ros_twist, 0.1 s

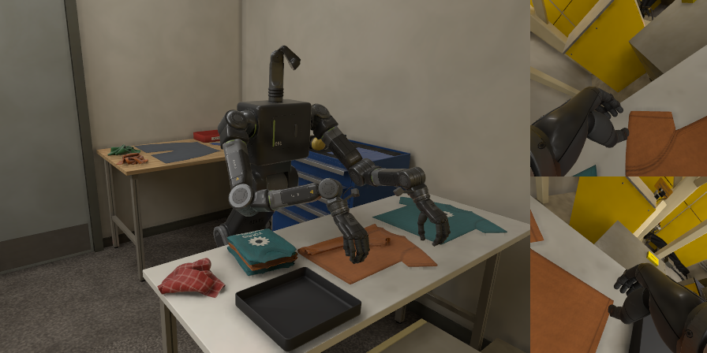R 584 -130 884, 0 0 -100, 100 1 0, 32, tips 14 23 125, 21 71 125, 4 71 125, -12 71 122, -28 73 109. L 654 176 883, 0 0 -100, -100 -1 0, 32, tips 15 -24 125, 21 -70 126, 4 -70 126, -13 -71 122, -28 -73 109. Base. Camera 1323 -1035 1482, -77 57 -29, 59 81 2

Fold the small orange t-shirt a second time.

right_twist: {linear: {x: 0.008, y: 0.000, z: -0.005}, angular: {x: 0.00, y: 0.03, z: 0.00}}
right_gripper: {position: 0.032}
right_thumb: {thumb_x: 0.000, thumb_y: 0.000, thumb_z: 0.000}
right_index: {index_x: 0.000, index_y: 0.000, index_z: 0.000}
right_middle: {middle_x: 0.000, middle_y: 0.000, middle_z: 0.000}
right_ring: {ring_x: 0.000, ring_y: 0.000, ring_z: 0.000}
right_little: {little_x: 0.000, little_y: 0.000, little_z: 0.000}
left_twist: {linear: {x: 0.008, y: 0.000, z: -0.006}, angular: {x: 0.00, y: 0.03, z: 0.00}}
left_gripper: {position: 0.032}
left_thumb: {thumb_x: 0.000, thumb_y: 0.000, thumb_z: 0.000}
left_index: {index_x: 0.000, index_y: 0.000, index_z: 0.000}
left_middle: {middle_x: 0.000, middle_y: 0.000, middle_z: 0.000}
left_ring: {ring_x: 0.000, ring_y: 0.000, ring_z: 0.000}
left_little: {little_x: 0.000, little_y: 0.000, little_z: 0.000}
cmd_vel: {linear: {x: 0.005, y: 0.000}, angular: {z: 0.00}}
